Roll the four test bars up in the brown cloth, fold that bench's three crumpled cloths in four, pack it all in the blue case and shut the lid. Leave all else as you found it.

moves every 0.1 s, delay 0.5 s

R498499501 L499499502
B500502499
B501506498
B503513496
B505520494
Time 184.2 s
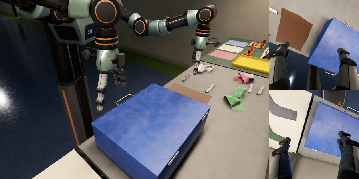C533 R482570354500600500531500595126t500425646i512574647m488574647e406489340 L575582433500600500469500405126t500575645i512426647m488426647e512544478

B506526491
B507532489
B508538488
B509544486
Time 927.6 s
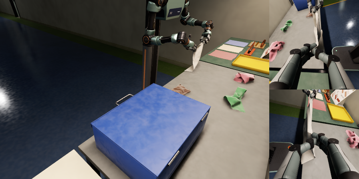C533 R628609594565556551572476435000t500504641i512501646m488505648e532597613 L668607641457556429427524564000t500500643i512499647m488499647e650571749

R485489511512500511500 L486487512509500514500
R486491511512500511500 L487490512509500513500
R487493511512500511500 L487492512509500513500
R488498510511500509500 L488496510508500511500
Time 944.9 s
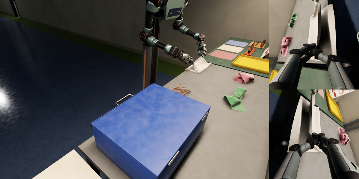C533 R631644593582552522556433451000t500504641i512501647m488504648e526593631 L672644637489553416444567549000t500497642i512497648m488500647e624587737

R499500500 L499499500
hold
hold
hold
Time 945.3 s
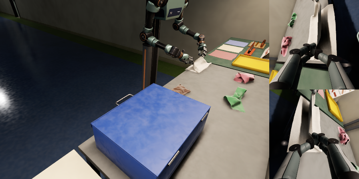C533 R631644593582553522556433451000t500504641i512501647m488504648e526593631 L672644637489553416444567549000t500497642i512497648m488500647e624587737

hold
hold
hold
hold
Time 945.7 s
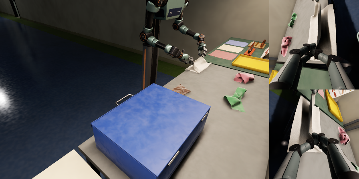C533 R631644593582552522556433451000t500504641i512501647m488505648e526593631 L672644637489553416444567549000t500497642i512497648m488500647e624587737

R499499500
hold
hold
hold
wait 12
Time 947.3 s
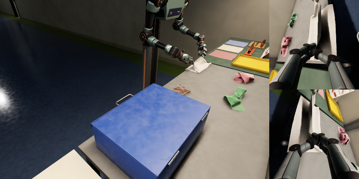C533 R631644593582552522556433451000t500504641i512501647m488505648e526593631 L672644637489553416444567549000t500498642i512497648m488500647e624587737

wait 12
R495503503503500504500 L496502503503500504500
R492506506506500508500 L493506506507500507500
R490507507508500509500 L492508508508500509500
R490507507509500509500 L492508508509500510500
R489508507509500510500 L492508508509500510500
R490508506508500509500 L492506507508500509500
R493505504505500506500 L494504506505500506500
hold
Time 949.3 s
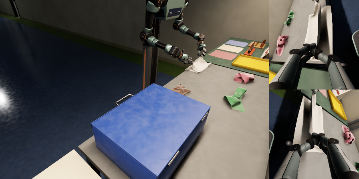C533 R629646595578558526561442446000t500504641i512501647m488505648e526593631 L670646639484558420439558553000t500497642i512497648m488500647e624587737

hold
hold
hold
hold
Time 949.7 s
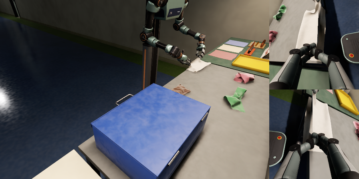C533 R625650597570563532567456441000t500504641i512501647m488505648e526593630 L667649642477563426432544559000t500497642i512497648m488500647e625588736

hold
hold
hold
hold
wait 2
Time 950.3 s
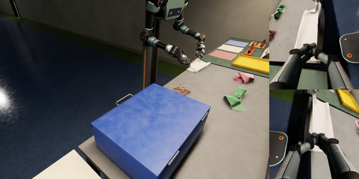C533 R625650598570564532567456441000t500504641i512501647m488505648e526593630 L667650642477563426432544559000t500497642i512497648m488500647e625588736

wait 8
R500502499501500501500 L500503500501500501500
R501505498 L501506500
R501507497501500502500 L502507500501500502500
R501507497502500502500 L502506500502500502500
R500504498 L501504500
hold
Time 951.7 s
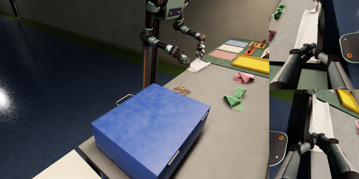C533 R625650598570564533567457440000t500504641i512501647m488505648e527593630 L667650642477564427432543559000t500497642i512497648m488500647e625588736

hold
hold
hold
R498499500t500517488i500480487m500475485 L499499501t500481487i500523486m500521487
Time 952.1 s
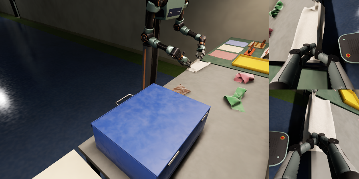C533 R626653596568564534568459439000t500504641i512501647m488505648e528594627 L668653642475565428431541560000t500497642i512497648m488500647e626589734

R498499501t500501497i500495494m500491492 L499499502t500497496i500508493m500505494
Rt500480503i500514499m500511497 Lt500518503i500487499m500485500
R498498501t500476504i500522500m500515498 L499498502t500524503i500481499m500480500
R498498501t500470507i500525502m500520500 L498498502t500529505i500477500m500479500
R498499501t500479504 Lt500523503m500482500
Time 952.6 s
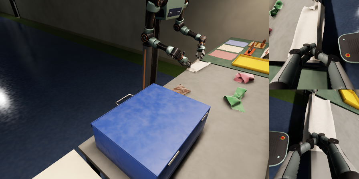C533 R626653596568564534568459439000t500504641i512501646m488505648e528594627 L668653642475565428431541560000t500497642i512497648m488500647e626589733

R498499501t500491502i500506501m500507501 L498499501t500509501i500493500m500491500
R498499501t500499500 Lt500501501i500499501m500496501
R498499501i500498500 L498498501
R498499501m500499500 L498498501t500498500i500501500m500501500
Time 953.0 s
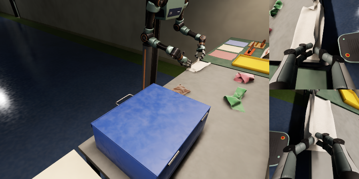C533 R625653597568565534569459439018t500483644i512519646m488517646e528594628 L668653643475565428431540560018t500518644i512482646m488484646e626589734

R498498501 L498499501
L498499501
R499499501
hold
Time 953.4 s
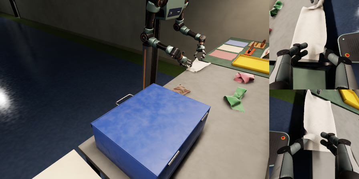C533 R625652597568565534568459439033t500474646i512525647m488525647e527594628 L667653643475565428431541560034t500526646i512475647m488475647e625589735

hold
hold
hold
hold
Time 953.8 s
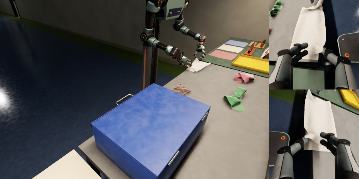C533 R625652597568565534568459439032t500475645i512524647m488524647e527594628 L667653643475565428431541560032t500525645i512476646m488476646e625588735

L499499499
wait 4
R494495498 L501495505
R489490495 L503490511
R486488494 L503487513
R486488494 L503487514
R487488494 L504488513
